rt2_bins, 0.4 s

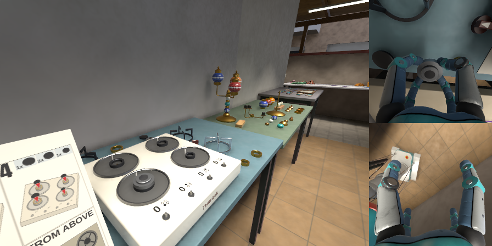R 303 -369 347, 1 1 -100, -49 -87 -1, 126, tips 0 -73 123, 72 0 123, 0 72 123, -72 0 123. L 219 654 77, 0 0 -100, 34 -94 0, 39, tips 0 25 122, 27 0 121, 0 -28 122, -26 0 121. Base. Head 10 19. Camera 167 16 372, 93 17 -32, 18 -98 0

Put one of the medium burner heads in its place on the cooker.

0 128 128 128 128 128 128 0 128 128 128 128 128 128 128 128 128 128 128 128 184 82 144 128 129 125 206 128 128 128 128 128 128 128 128 128 128 128 128 128 128 128 128 128
